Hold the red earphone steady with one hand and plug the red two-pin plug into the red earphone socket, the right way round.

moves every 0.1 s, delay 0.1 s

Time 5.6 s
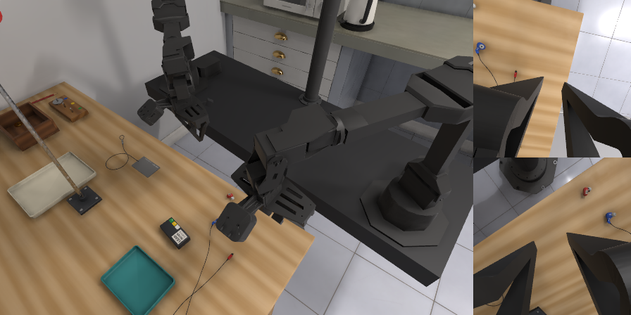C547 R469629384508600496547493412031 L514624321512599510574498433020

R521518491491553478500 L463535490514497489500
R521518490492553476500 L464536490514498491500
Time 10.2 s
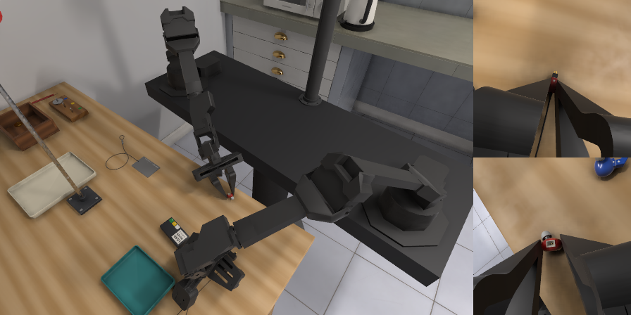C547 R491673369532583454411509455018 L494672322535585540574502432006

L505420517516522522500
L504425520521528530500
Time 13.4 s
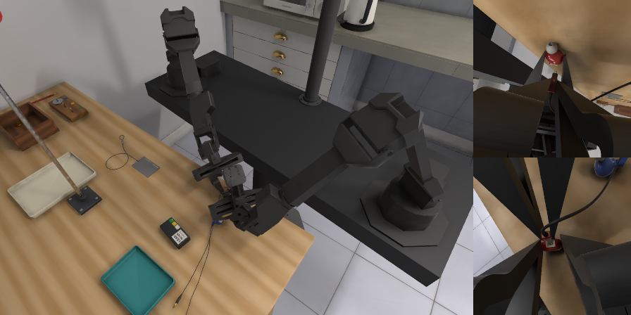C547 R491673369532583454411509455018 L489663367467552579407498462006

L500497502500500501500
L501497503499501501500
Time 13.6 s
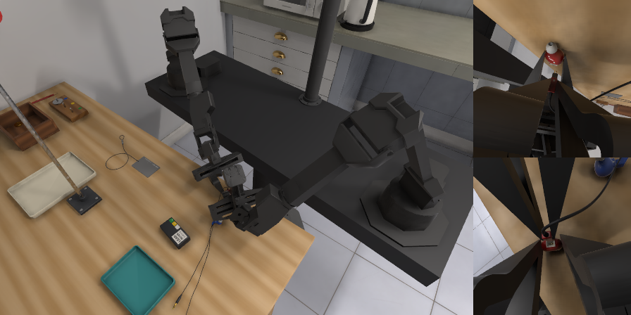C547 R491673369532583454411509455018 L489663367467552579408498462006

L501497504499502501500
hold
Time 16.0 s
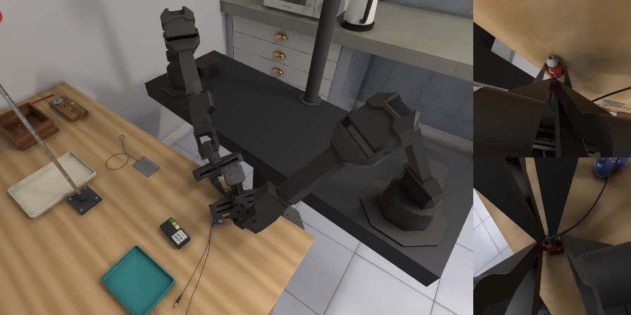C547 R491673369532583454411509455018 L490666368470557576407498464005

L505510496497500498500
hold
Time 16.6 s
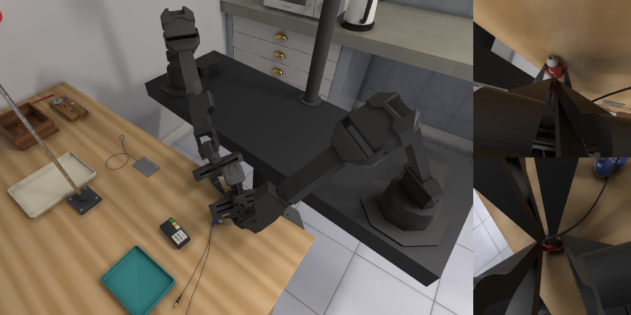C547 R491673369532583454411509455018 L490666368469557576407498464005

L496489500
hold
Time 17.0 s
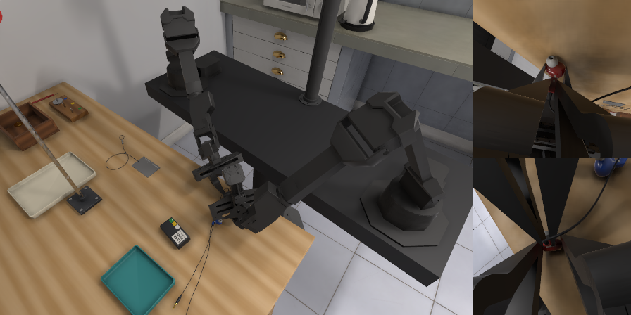C547 R491673369532583454411509455018 L490666368469557576407498464005

L497490500499500503500
hold
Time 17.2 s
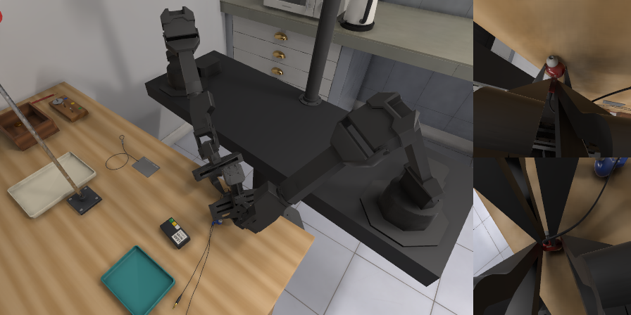C547 R491673369532583454411509455018 L490666368469557576407498464005

hold
R501487495497500499500 L497490499499500503510
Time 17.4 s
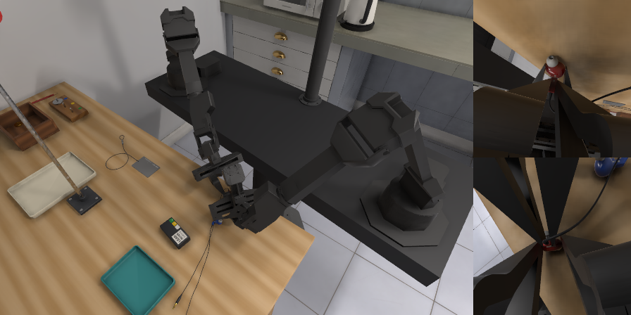C547 R491673369532583454411509455018 L490666368469557576407498464005

R501484494 L497489498499500503509
R500483493 L501484492
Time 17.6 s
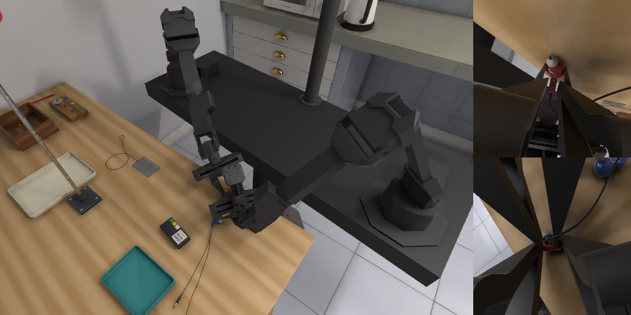C547 R491673369532583454411509455018 L490666368469557576407498464015

R501483493496500499510 L506476485
R501483493496500499505 L514463474500500503500
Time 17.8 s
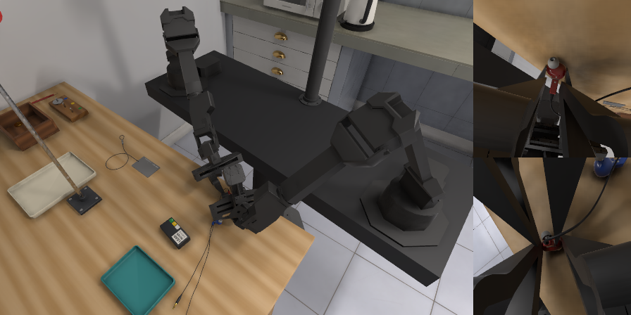C547 R491673369532583454411509455018 L490666368470557576407498464014

R501483493496500499512 L522451466501500502500
L529444463
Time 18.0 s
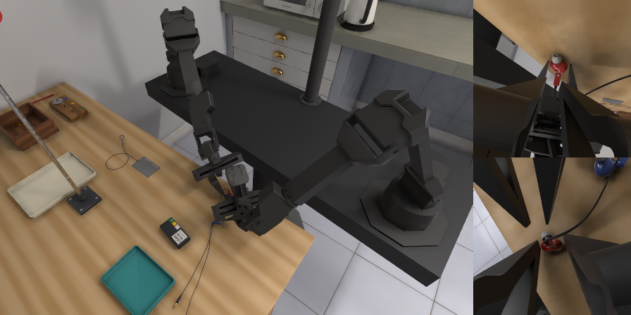C547 R491673369532583454411509455023 L493662364470557576407498464014

R500482495 L534442464
R495476503 L533447471499500503500
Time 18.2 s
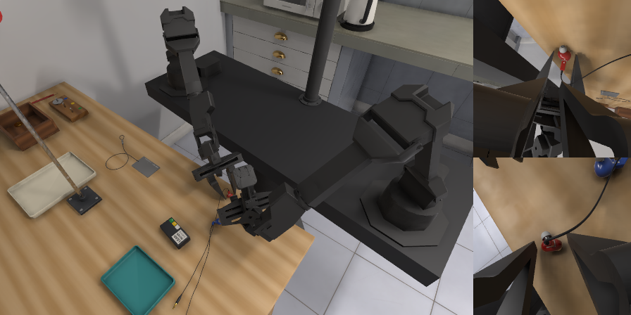C547 R491673369532583454411509455030 L498655358470557577407499464014

R489467514497501499500 L530453477
R481450530497501499500 L524463485
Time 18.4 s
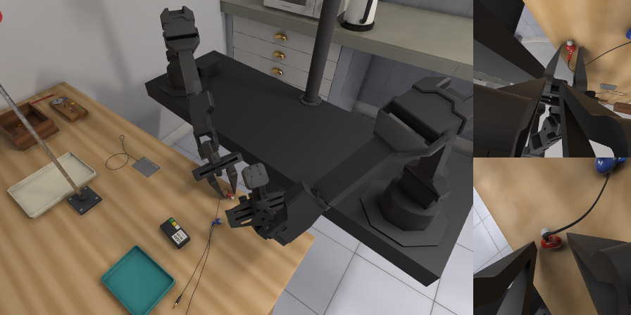C547 R490673370532583454412509454030 L503648353470557577407499464014

R476438540 L518471490499500503500
R475436543 L511480494
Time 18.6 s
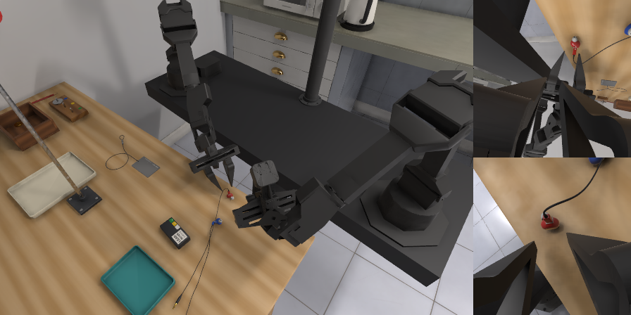C547 R487668376531584455411509454030 L507643351469557576407498464014

R477443540
R482454532
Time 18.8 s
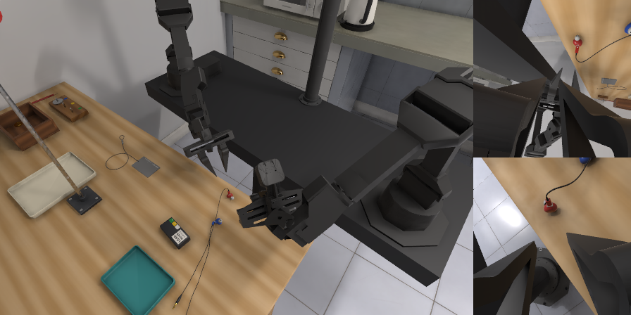C547 R483660383531583454411508454030 L509641350469557576407498464014

R487464524
R492473514
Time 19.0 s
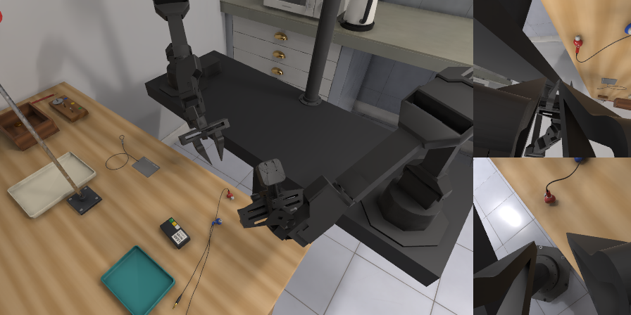C547 R480655389531583454411508455030 L509641350469557576407498464014

hold
hold
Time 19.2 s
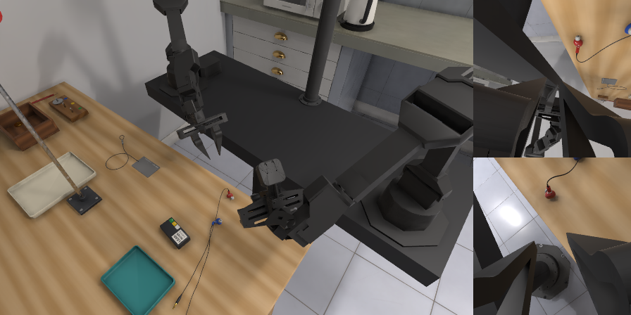C547 R479653391532583454411509455030 L509641350469557576407498464014

hold
hold
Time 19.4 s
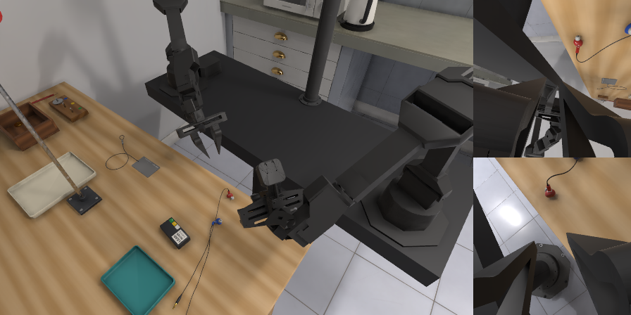C547 R479653392531583454411509455030 L509641350469557576407498464014

hold
hold
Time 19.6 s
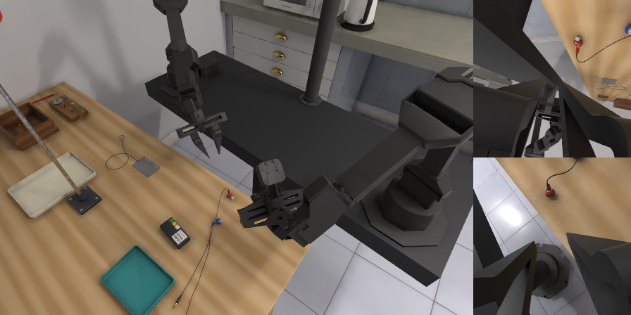C547 R479653392531583454411509455030 L509641350469557576407498464014

hold
hold
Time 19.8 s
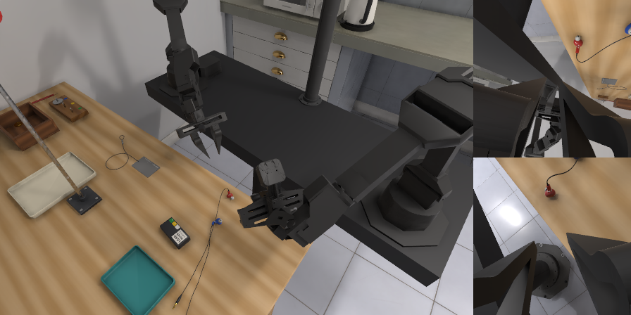C547 R479653392531583454411509455030 L509641350469557576407498464014

hold
hold
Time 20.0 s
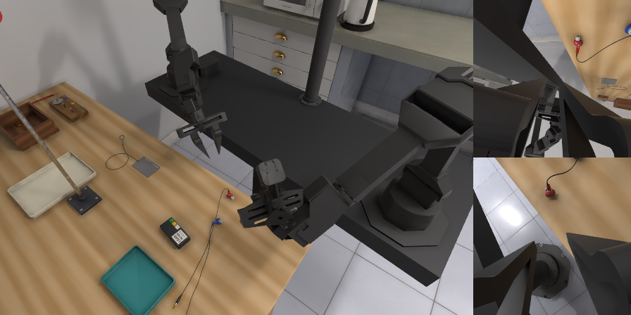C547 R479653392531583454411509455030 L509641350469557576407498464014

hold
hold
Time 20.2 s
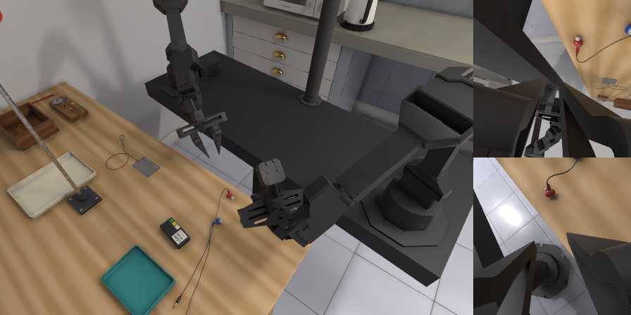C547 R479653392531583454411509455030 L509641350469557576407498464014

hold
hold
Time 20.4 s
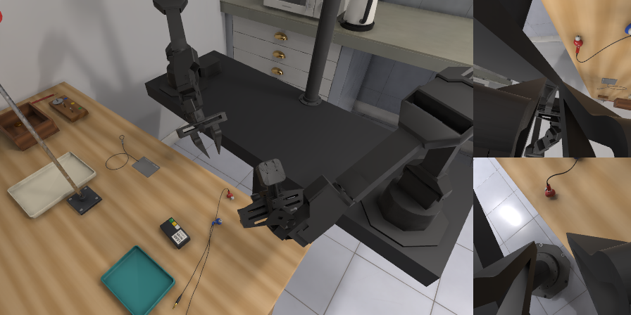C547 R479653392531583454411509455030 L509641350469557576407498464014

hold
hold
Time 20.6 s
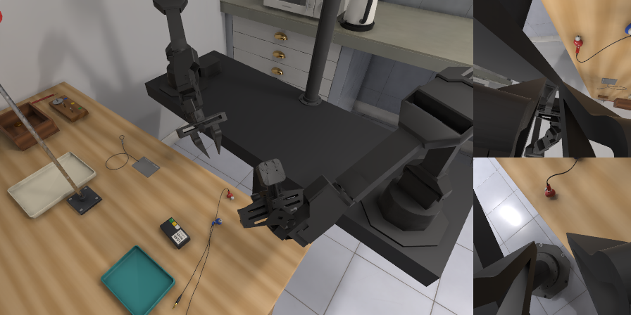C547 R479653392531583454411509455030 L509641350469557576407498464014

done
